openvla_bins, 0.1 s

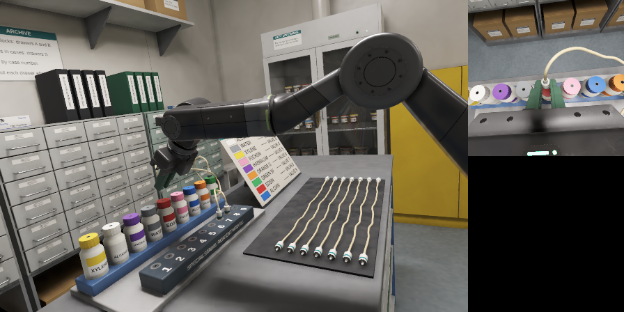R -190 74 735, -47 73 50, 52 -23 82, 13. Base. Camera 356, -13 -97 -19

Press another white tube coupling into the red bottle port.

128 130 128 128 128 128 0 128 128 128
